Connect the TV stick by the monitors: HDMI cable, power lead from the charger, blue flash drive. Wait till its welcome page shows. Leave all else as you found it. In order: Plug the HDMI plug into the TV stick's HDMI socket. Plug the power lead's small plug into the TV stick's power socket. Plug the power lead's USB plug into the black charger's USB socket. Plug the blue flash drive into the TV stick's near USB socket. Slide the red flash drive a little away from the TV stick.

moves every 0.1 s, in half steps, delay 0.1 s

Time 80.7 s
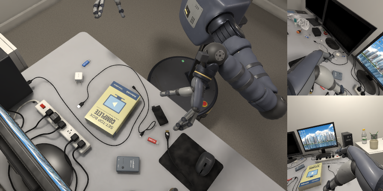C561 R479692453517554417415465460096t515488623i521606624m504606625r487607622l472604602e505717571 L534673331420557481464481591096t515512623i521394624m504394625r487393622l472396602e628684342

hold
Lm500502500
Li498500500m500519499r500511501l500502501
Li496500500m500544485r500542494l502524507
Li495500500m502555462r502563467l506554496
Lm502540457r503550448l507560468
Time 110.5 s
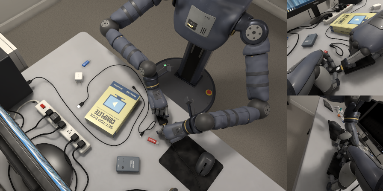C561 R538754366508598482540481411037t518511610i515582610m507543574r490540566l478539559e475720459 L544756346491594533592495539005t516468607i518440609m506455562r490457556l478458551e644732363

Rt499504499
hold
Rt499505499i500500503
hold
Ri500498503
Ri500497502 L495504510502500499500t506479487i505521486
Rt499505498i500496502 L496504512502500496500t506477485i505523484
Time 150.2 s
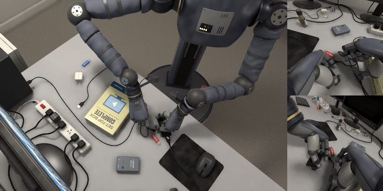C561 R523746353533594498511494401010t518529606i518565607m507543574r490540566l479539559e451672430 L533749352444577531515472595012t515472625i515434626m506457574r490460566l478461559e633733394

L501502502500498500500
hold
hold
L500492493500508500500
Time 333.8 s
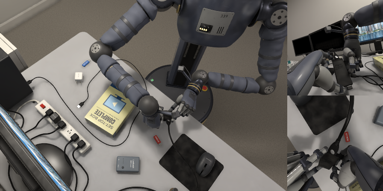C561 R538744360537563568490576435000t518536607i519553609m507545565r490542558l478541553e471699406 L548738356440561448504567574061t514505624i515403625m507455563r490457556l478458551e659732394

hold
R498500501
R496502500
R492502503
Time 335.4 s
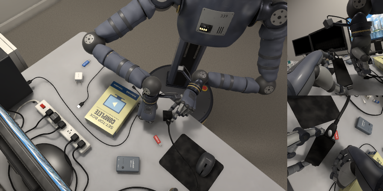C561 R527748362512591539479541411000t518536607i519553609m507545565r490542558l478541553e463696416 L548738356440560448504567574061t514505624i515403625m507455563r490457556l478458551e659732394

R492502503476496518500
R493502504476494518500
R493502504477494517500
R493502504477496517500
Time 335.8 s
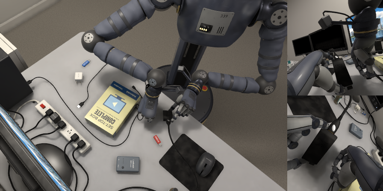C561 R525749362498597522479521405000t517536607i519553609m506544566r490542558l478540553e462696418 L548738356440561448504567574061t514505624i515403625m507455563r490457556l478458551e659732394

R492504503477496517500
R493506504477496517500
R493508504479496516500
R497516502485498510500e498494497
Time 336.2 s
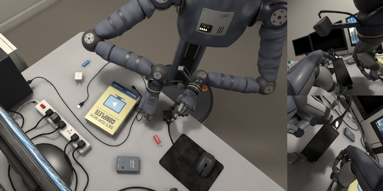C561 R523750362486599505480502402000t517536607i519553609m506544566r490542558l478540553e462698421 L548738356440561448504567574061t514505624i515403625m507455563r490457556l478458551e659732394

R498524501493500504500e494466475
R499516498e496466474
R499506498e498486489
Re499498498
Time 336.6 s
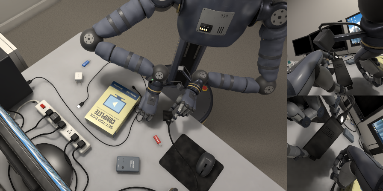C561 R523753362484599502480499402000t517536607i519553609m506544566r490542558l478540553e461693417 L548738356440561448504567574061t514505624i515403625m507455563r490457556l478458551e659731394

R499500503
R501500502 L503498501
R513500499 L513500499
R525500498 L524500497
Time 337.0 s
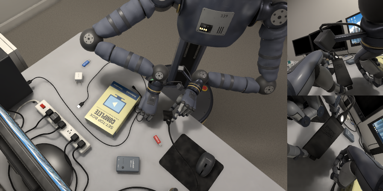C561 R524753362484599502480499402000t517536607i519553609m506544566r490542558l478540553e462693416 L549738356440561448504567574061t514505624i515403625m507455563r490457556l478458551e660731394

R531498497 L530498495e530490495
R531500497 L531498497e532488494
R528500496 L529500498
R525500498 L525500498
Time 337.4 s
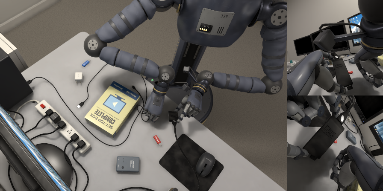C561 R530753361484599502480499402000t517536607i519553609m506544566r490542558l478540553e465696412 L555738355440560448504567574061t514505624i515403625m507455563r490457556l478458551e665730394

R522498498 L521500499
R518500498 L518500498
R509500499 Lt503467501
hold
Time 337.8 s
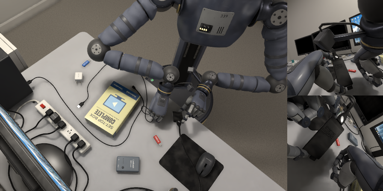C561 R534753361484599502480499402000t517536607i519553609m506544566r490542558l478540553e469698408 L559738355440561448504567574061t515505624i515403625m507455563r490457556l478458551e670728395

hold
R500502500e499492494
R500504500e500490493 Lt500466500
R500504500e500494496
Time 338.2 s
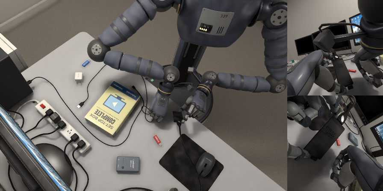C561 R534754361484599502480499402000t517536607i519553609m506544566r490542558l478540553e469698408 L559738355440561448504567574061t516505624i515403625m507455563r490457556l478458551e670728395

R500504500e501496497
R500504500e501496497
Re501496497
hold
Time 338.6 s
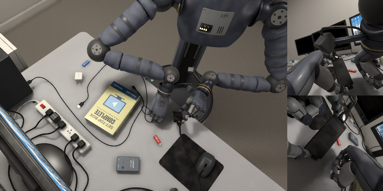C561 R534755361484599502480499402000t517536607i519553609m506544566r490542558l478540553e469696407 L559738355440560448504567574061t516505624i515403625m507455563r490457556l478458551e670728395

hold
R500502500
hold
Rt502506497
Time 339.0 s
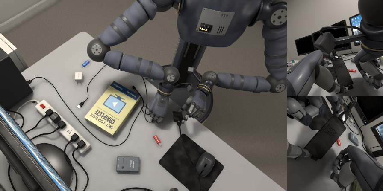C561 R534755361484599502480499402000t516536607i519553609m506544566r490542558l478540553e469696407 L559738355440561448504567574061t516505624i515403625m507455563r490457556l478458551e670728395

Rt502507497m500501499
Rt501505497r500500499
Rt500502499i500498499m501500500 Lt499467500
Rt500499500i500501500m500499501r500500501
